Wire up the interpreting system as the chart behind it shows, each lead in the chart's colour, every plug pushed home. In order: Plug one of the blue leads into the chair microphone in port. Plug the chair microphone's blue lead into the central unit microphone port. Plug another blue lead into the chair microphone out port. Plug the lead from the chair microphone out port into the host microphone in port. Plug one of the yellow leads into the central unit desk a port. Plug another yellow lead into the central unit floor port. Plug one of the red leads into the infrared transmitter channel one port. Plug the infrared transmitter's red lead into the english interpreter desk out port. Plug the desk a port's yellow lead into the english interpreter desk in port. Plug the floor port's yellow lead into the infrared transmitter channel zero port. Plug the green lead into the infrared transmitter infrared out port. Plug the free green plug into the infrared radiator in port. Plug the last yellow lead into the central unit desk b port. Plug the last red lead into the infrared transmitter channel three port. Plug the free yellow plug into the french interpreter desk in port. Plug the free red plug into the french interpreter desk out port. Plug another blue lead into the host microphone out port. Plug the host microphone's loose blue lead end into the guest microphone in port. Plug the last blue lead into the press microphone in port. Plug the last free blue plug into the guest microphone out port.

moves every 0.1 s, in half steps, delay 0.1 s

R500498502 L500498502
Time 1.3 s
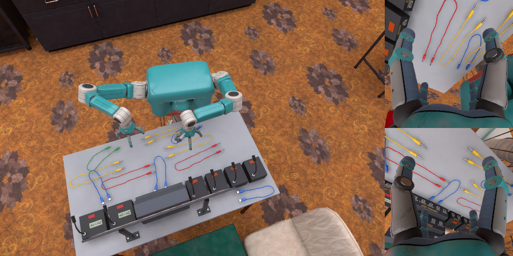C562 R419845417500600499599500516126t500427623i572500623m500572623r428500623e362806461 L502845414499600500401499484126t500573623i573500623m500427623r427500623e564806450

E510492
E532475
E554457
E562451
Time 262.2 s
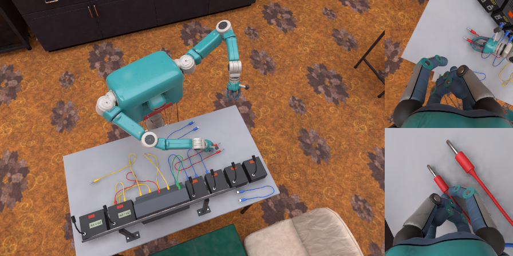C562 R542915429550583526427556462000t500518595i508500622m500484567r493500621e445854413 L571845480506591458514458410000t500482596i512500623m500516567r488500623e557796575

hold
hold
hold
hold
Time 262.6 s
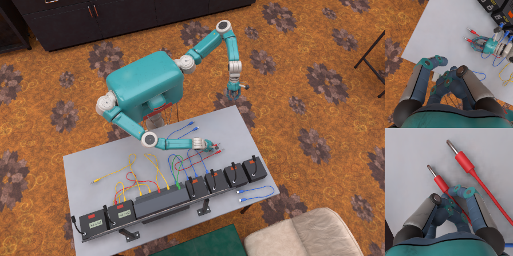C562 R542915429550583526427556462000t500518595i508500622m500484567r493500621e445854413 L571845480506591458514458410000t500482595i512500623m500516567r488500623e557796575

hold
R492474497
R486446493
R486416493
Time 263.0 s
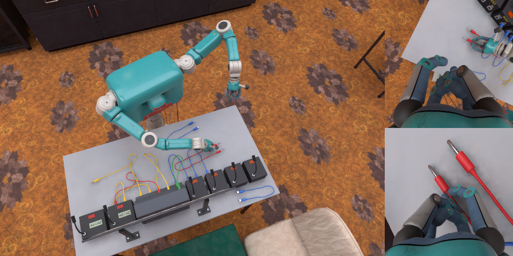C562 R541913429550583526427556462000t500518595i508500622m500484567r493500621e444853411 L571845480506591458514458410000t500482595i512500623m500516567r488500623e557796575

R488394497501502498500
R493374500504508493500
R494364501507514486500
R496358502509520480500
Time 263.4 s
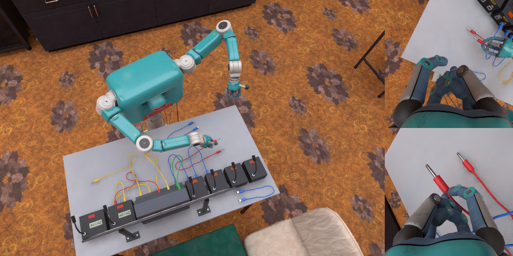C562 R539892428553581526427559464000t500518596i508500622m500484567r493500621e440843400 L571845480506591458514458410000t500482595i512500623m500516567r488500623e557796575

R497358505510524475500
R498356506509526472500
R498358506509526472500
R499360504507528471500
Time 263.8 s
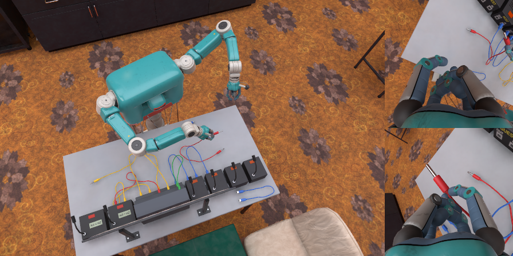C562 R539861428570568520435573480000t500518595i508500622m500484567r493500621e434831391 L571845480506591458514458410000t500482595i512500623m500516567r488500623e557796575

R499360504507528471500
R498358506505526472500
R498358506502526472500
R501360506500528471500
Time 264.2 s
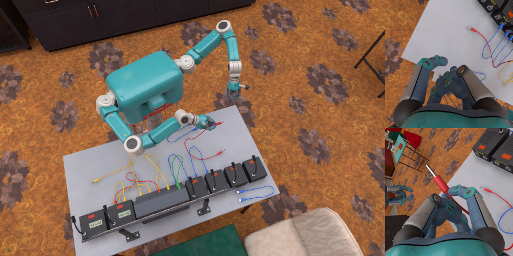C562 R539830429586551507449586496000t500518595i508500622m500484567r493500621e433820389 L571845480506591458514458410000t500482596i512500623m500516567r488500623e557796575

R501360506498528470500
R500358507498526470500
R500358507497526472500
R497360508495526472500
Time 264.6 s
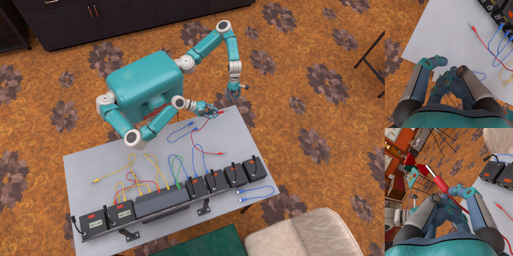C562 R539799429595531489469595504000t500518596i508500622m500484567r493500621e436809393 L571845480506591458514458410000t500482595i512500623m500516567r488500623e557796575

R491360511493524474500
R485366512495518479500
R481378514496510485500
R476400515
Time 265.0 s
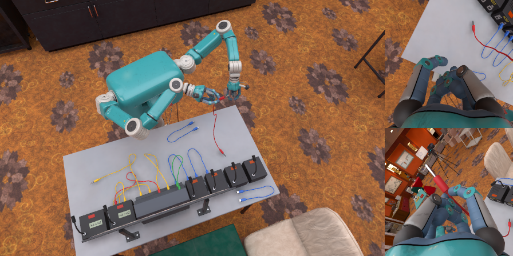C562 R538769431595512472488599504000t500518595i508500622m500484567r493500621e439794401 L571845480506591458514458410000t500482595i512500623m500516567r488500623e557796575

R470422516
R469456518500498500500
R468484519500496500500
R468498519500496500500
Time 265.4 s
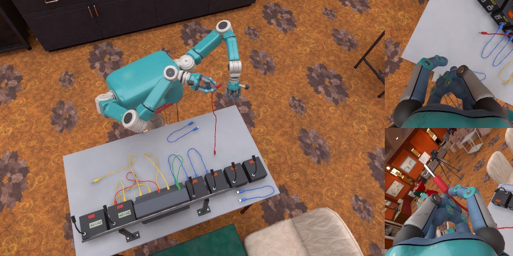C562 R532753434595509471491600503000t500518596i508500622m500484567r493500621e437784405 L571845481506591458514458410000t500482595i512500623m500516567r488500623e557796575

R469498518
R471498519500498500500
R468498522500496500500
R468498519500496500500
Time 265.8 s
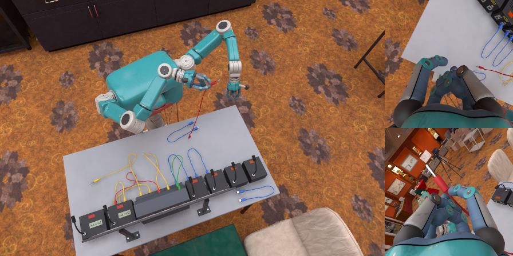C562 R526753438596509473491600503000t500518596i508500622m500484567r493500621e435783403 L571845480506591458514458410000t500482595i512500623m500516567r488500623e557796575

R469498518500496500500
R469498518
R469496520500498500500
R473496518500498500500
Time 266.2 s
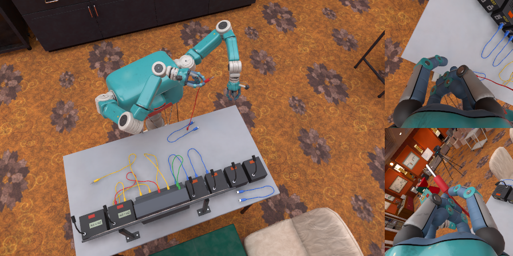C562 R519753442597509476491600503000t500518595i508500622m500484567r493500621e433783402 L571845480506591458514458410000t500482596i512500623m500516567r488500623e557796575

R478498514
R483498510500498500500
R487496508
hold
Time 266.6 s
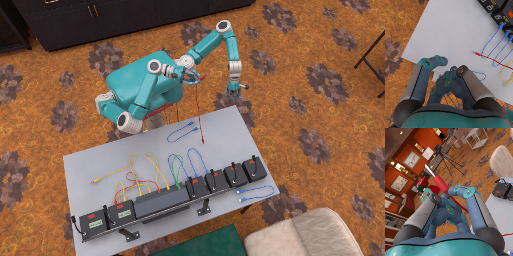C562 R514753445597509477491600502000t500518596i508500622m500484567r493500621e432782401 L571845480506591458514458410000t500482595i512500623m500516567r488500623e557796575

hold
R499498502
hold
hold
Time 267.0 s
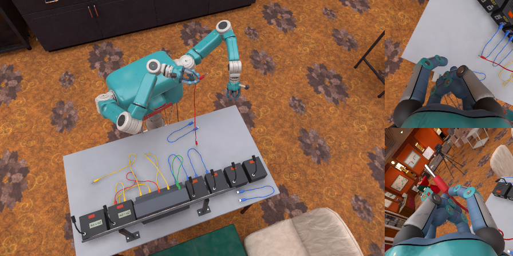C562 R513753445597509477491600502000t500518595i508500622m500484567r493500621e432782401 L571845480506591458514458410000t500482595i512500623m500516567r488500623e557796575

B499500496
B498500483
B496500463
R497498501 L498498499 B494500447
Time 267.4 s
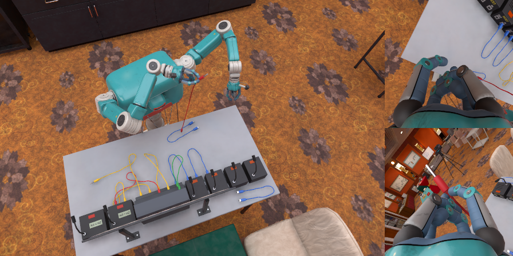C562 R513753445597509476491600503000t500518595i508500622m500484567r493500621e430782402 L571845479506591458513458410000t500482595i512500623m500516567r488500623e558796573

L499498497500502500500 B494499440
L499498497 B494498439
R500498500 B494496444
B496495457
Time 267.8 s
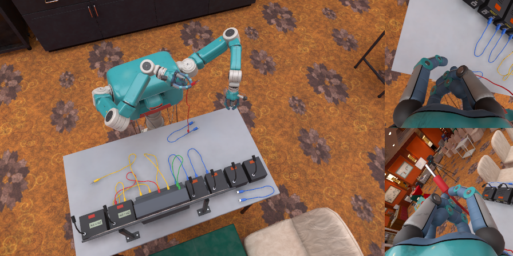C562 R503753436592509461492600504000t500518596i508500622m500484567r493500621e415782406 L566845461499591458498458409000t500482595i512500623m500516567r488500623e568796556

B498493474
L500498500
R502498501 L502498505
hold
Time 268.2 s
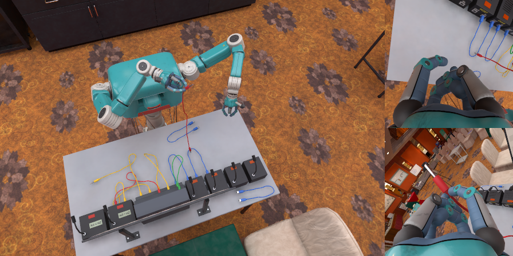C562 R498753432588509454492600505000t500518595i508500622m500484567r493500621e408782410 L562845451495591458491458410000t500482596i512500623m500516567r488500623e572796546

L498496506
L498498499500498500500
hold
hold
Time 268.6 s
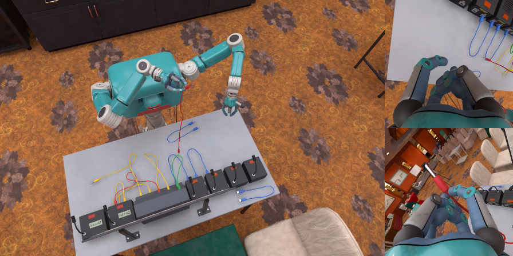C562 R498753432588509454492600505000t500518595i508500622m500484567r493500621e408782410 L562845452495591458491458410000t500482595i512500623m500516567r488500623e572796546

hold
R499496504
B500500500
R500498500
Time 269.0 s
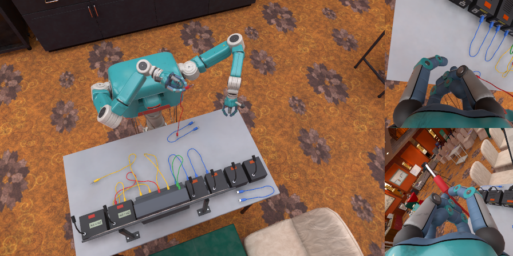C562 R498753432588509454492600505000t500518596i508500622m500484567r493500621e408782410 L562845452496591458491458410000t500482595i512500623m500516567r488500623e572796546

R498504499
R499534497501502503500
R498570493504506506500
R498600489508514513500
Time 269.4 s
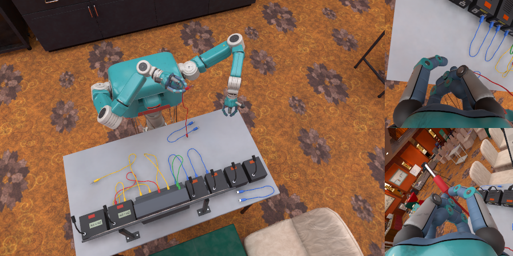C562 R498756432588510453491600505000t500518595i508500622m500484567r493500621e407783409 L562845452496591458491458410000t500482595i512500623m500516567r488500623e572796546

R496612488512522521500
R486616485517526525500
R473614480519526526500e499510496
R455606471520528526500e475486493
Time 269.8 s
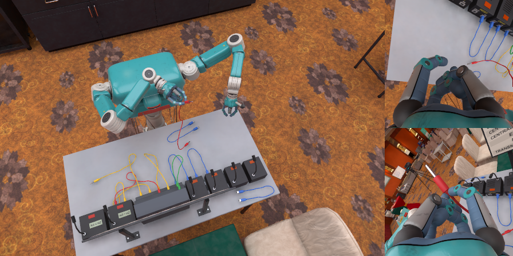C562 R496780429578526443480597516000t500518596i508500622m500484567r493500621e410790407 L563845452496591458491458410000t500482595i512500623m500516567r488500623e572796546

R440596466522528527500e460474492
R432590464523528525500e448468492
R427586462524528521500e443470493
R423584460527530520500e448490486
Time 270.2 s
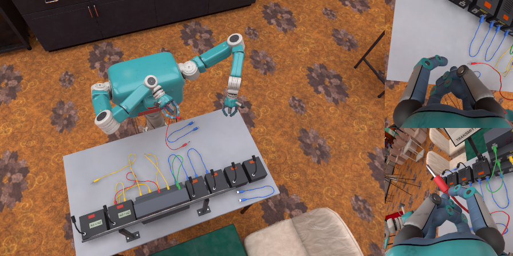C562 R484803421559548435468588536000t500518596i508500622m500484567r493500621e402786405 L562845452496591458491458410000t500482596i512500623m500516567r488500623e572796546

R423584460527528520500e451502483
R425584459529528519500e449510482
R425584459530528517500e449528476
R423584458527526514500e447546471
